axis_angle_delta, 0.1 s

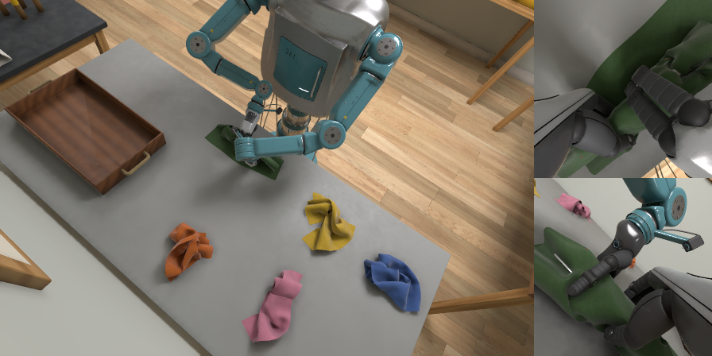R 402 -25 832, 33 5 -94, 93 17 34, 25, tips 15 23 125, 21 66 126, 4 60 126. L 372 43 832, -92 0 -38, -38 0 92, 0, tips 17 -44 123, 21 -59 125, 4 -50 126. Base. Camera 949 357 1792, -44 -20 -87, -60 79 12

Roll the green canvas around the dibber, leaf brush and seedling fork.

right position: 0.0 0.0 0.0; rotation: -0.48 -0.19 0.86 0.1; gripper: 1.0; thumb: 0.0 0.2 -0.1; index: 0.0 0.1 -0.1; middle: 0.0 -0.6 -0.1
left position: 0.1 0.0 0.0; thumb: -0.1 -0.8 -0.3; index: 0.0 0.4 -0.1; middle: 0.1 0.5 -0.2
base: 0.0 0.0 0.0
